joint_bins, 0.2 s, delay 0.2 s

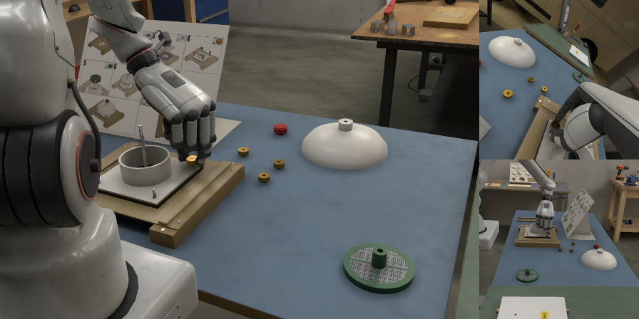R joints -29 23 113 -55 82 118, 499 105 70, 0 1 -100, -7 -100 -1, 9, tips 22 45 177, 22 86 179, 9 63 99, -14 58 88, -30 57 80. Torso joints 522. Base. Camera -228 -405 526, 77 43 -47, 46 -89 -4

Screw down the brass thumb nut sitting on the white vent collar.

128 128 128 128 128 128 17 118 131 128 137 124 128 128 128 128 128 128 128 128 128 128 128 128 128 128
